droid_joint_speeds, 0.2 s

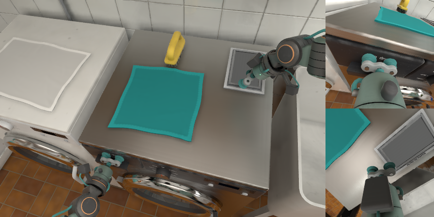R joints 129 16 -6 68 -14 -36 -27, 736 -375 929, 43 16 -89, 35 -94 1, 40. L joints 96 13 19 59 -39 6 -51, 785 108 793, 68 -66 -31, -70 -72 0, 40. Torso joints 549. Camera 441 45 1499, 50 -20 -84, -48 -87 -8

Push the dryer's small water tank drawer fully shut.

[0.01, 0.00, 0.00, 0.02, 0.00, 0.01, 0.00, 0.00, 0.18, 0.16, -0.11, 0.42, -0.13, 0.12, -0.17, 0.00, 0.000]
